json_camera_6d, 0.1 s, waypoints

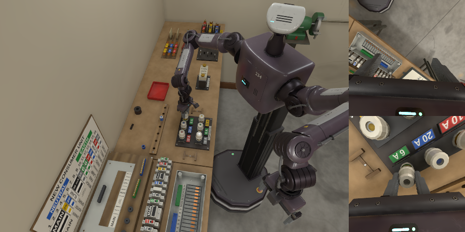R 71 -10 1509, 5 63 77, -59 64 -49, 33. L 323 283 755, 5 63 77, 43 69 -59, 110. Base. Camera 1249, -5 -63 -77
{"right": {"position": [0.071, -0.010, 1.509], "rotation": [0.804, 0.433, -0.408, -0.593, 0.640, -0.488], "gripper": 0.033}, "left": {"position": [0.323, 0.283, 0.755], "rotation": [0.902, -0.363, 0.235, 0.429, 0.685, -0.588], "gripper": 0.110}, "base": [0.000, 0.000, 0.000]}

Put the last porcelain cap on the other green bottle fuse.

{"right": {"position": [0.072, -0.007, 1.513], "rotation": [0.743, 0.492, -0.453, -0.667, 0.597, -0.446], "gripper": 0.000}, "left": {"position": [0.322, 0.284, 0.755], "rotation": [0.902, -0.362, 0.236, 0.429, 0.685, -0.589], "gripper": 0.110}, "base": [0.000, 0.000, 0.001]}
